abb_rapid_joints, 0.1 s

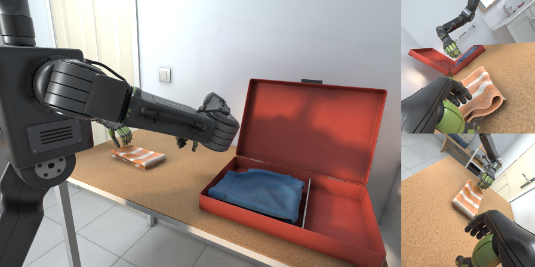R joints 66 32 -69 78 100 -73 -59, 507 -92 133, 0 0 -100, -11 99 0, 48, tips 15 16 124, 21 78 125, 4 79 125, -13 79 122, -27 81 110. L joints 41 56 -57 61 138 -74 -105, 458 310 49, 6 -43 -90, -11 89 -43, 42, tips 15 -18 124, 21 -75 125, 4 -75 125, -13 -76 122, -28 -77 110. Torso joints 466. Base. Camera -167 -682 501, 75 58 -33, 62 -78 4
T_ROB_R: MoveAbsJ [66.4,32.4,-68.7,77.9,100.1,-72.8,-59.3], vmax, fine, tool0;
T_ROB_R: g_MoveTo 47.9;
T_ROB_R: Set_thumb [14.9,15.6,124.2];
T_ROB_R: Set_index [21.3,78.3,125.2];
T_ROB_R: Set_middle [3.7,78.7,125.1];
T_ROB_R: Set_ring [-12.7,78.9,121.7];
T_ROB_R: Set_little [-27.0,81.1,109.6];
T_ROB_L: MoveAbsJ [41.2,56.1,-56.8,61.5,138.2,-73.8,-105.1], vmax, fine, tool0;
T_ROB_L: g_MoveTo 41.6;
T_ROB_L: Set_thumb [14.8,-18.5,124.5];
T_ROB_L: Set_index [21.2,-75.0,125.2];
T_ROB_L: Set_middle [4.0,-75.2,125.1];
T_ROB_L: Set_ring [-12.5,-75.6,121.6];
T_ROB_L: Set_little [-27.6,-77.5,109.6];
Set_torso [466.3];
Set_base [0.0,0.0,0.0];

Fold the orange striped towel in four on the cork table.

T_ROB_R: g_MoveTo 48.1;
T_ROB_R: Set_thumb [15.0,15.4,124.2];
T_ROB_R: Set_index [21.2,78.7,125.2];
T_ROB_R: Set_middle [3.7,78.8,125.1];
T_ROB_R: Set_ring [-12.7,79.1,121.7];
T_ROB_R: Set_little [-27.1,81.2,109.6];
T_ROB_L: MoveAbsJ [42.7,58.7,-57.5,64.4,135.6,-72.8,-101.7], vmax, fine, tool0;
T_ROB_L: g_MoveTo 41.8;
T_ROB_L: Set_thumb [15.0,-18.8,124.5];
T_ROB_L: Set_index [21.2,-74.9,125.2];
T_ROB_L: Set_middle [4.1,-75.0,125.0];
T_ROB_L: Set_ring [-12.5,-75.4,121.6];
T_ROB_L: Set_little [-27.5,-77.2,109.6];
Set_base [0.0,-0.1,0.0];
